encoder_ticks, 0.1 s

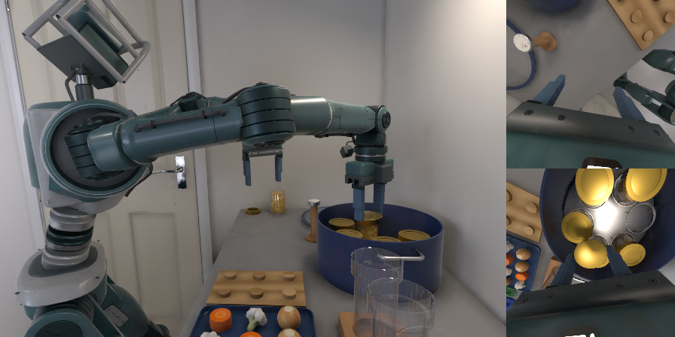R joints 103 43 -109 60 -77 86 -81, 579 -369 171, 0 0 -100, 99 10 0, 56. L joints 108 -2 -101 70 -69 85 -22, 468 -75 214, 0 -1 -100, -100 2 0, 90. Torso joints 414. Base. Camera 59 -831 392, 44 88 -17, 89 -45 -4
3215,2541,813,2733,1171,3026,1128,56,3272,2028,897,2847,1261,3016,1798,90,414,0,0,2048

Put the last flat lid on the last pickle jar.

3215,2540,813,2732,1171,3026,1128,47,3271,2029,897,2847,1261,3016,1797,90,414,0,0,2052
